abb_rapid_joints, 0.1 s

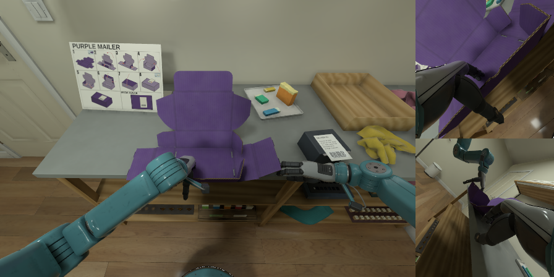R joints 17 56 -26 84 134 -57 -107, 443 -277 816, 29 49 -82, 16 82 54, 37, tips 16 29 124, 20 77 127, 5 84 125. L joints 31 18 -51 117 6 -94 49, 424 63 822, -8 1 -100, -99 11 8, 96, tips 15 12 123, 21 -106 124, 4 -104 125. Torso joints 294. Base. Head 0 49. Camera 151 0 1347, 66 0 -75, 0 -100 0
T_ROB_R: MoveAbsJ [16.7,55.5,-26.5,83.6,133.7,-57.0,-107.2], vmax, fine, tool0;
T_ROB_R: g_MoveTo 37.0;
T_ROB_R: Set_thumb [16.2,28.9,124.2];
T_ROB_R: Set_index [20.3,77.3,126.8];
T_ROB_R: Set_middle [4.9,84.5,125.4];
T_ROB_L: MoveAbsJ [30.9,18.1,-51.2,117.1,6.1,-94.3,48.7], vmax, fine, tool0;
T_ROB_L: g_MoveTo 96.0;
T_ROB_L: Set_thumb [14.8,12.1,122.7];
T_ROB_L: Set_index [21.2,-105.9,124.1];
T_ROB_L: Set_middle [3.8,-104.2,125.3];
Set_torso [294.4];
Set_base [0.0,0.0,0.0];
Set_head [0.0,48.6];

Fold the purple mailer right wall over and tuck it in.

T_ROB_R: MoveAbsJ [15.4,60.8,-27.9,96.2,129.6,-42.1,-93.1], vmax, fine, tool0;
T_ROB_R: g_MoveTo 38.4;
T_ROB_R: Set_thumb [15.7,24.7,123.8];
T_ROB_R: Set_index [20.6,74.8,125.9];
T_ROB_R: Set_middle [4.0,81.6,125.3];
T_ROB_L: MoveAbsJ [30.8,18.0,-50.9,116.2,7.5,-94.8,48.3], vmax, fine, tool0;
T_ROB_L: g_MoveTo 87.2;
T_ROB_L: Set_thumb [14.9,12.2,122.7];
T_ROB_L: Set_index [21.2,-105.7,124.2];
T_ROB_L: Set_middle [4.1,-94.3,127.2];
